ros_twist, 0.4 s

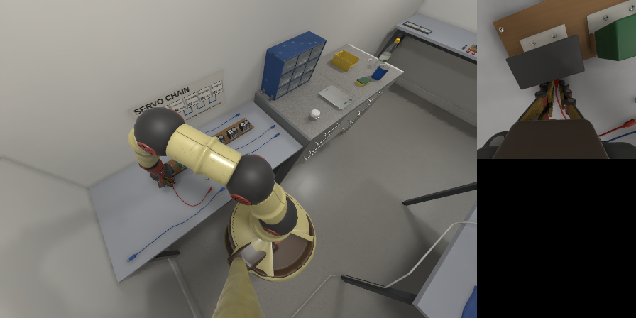R 525 311 822, 1 0 -100, -20 -98 0, 11. Base. Camera 32 161 1727, 39 -26 -88, -55 -84 1

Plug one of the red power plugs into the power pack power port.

twist: {linear: {x: -0.044, y: -0.013, z: 0.082}, angular: {x: 0.00, y: 0.00, z: 0.56}}
gripper: {position: 0.000}
cmd_vel: {linear: {x: 0.000, y: 0.000}, angular: {z: 0.000}}
